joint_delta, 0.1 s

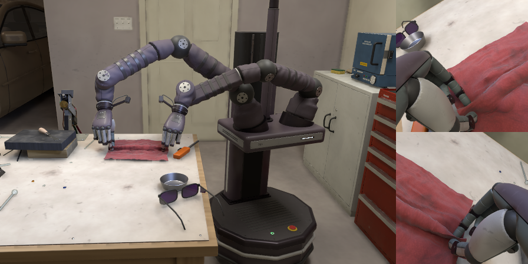R joints 115 30 40 71 18 55 -75, 120 -802 776, 3 11 -99, 93 -36 -1, 0, tips 15 31 140, 15 47 141, 7 35 80, -9 32 70, -23 32 63. L joints -74 85 27 55 -75 50 100, 196 -609 775, -12 -21 -97, -87 49 0, 4, tips 15 -23 139, 15 -48 141, 7 -35 80, -9 -32 70, -22 -32 63. Torso joints 370. Camera 1421 -958 1276, -88 35 -32, 37 93 2

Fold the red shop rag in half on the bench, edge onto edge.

R500504500499500499498501t500507498i501494497m500500499r500500499l500500499 L499505500498501500499499t499501500i501505500m500500500r500500500l500500499
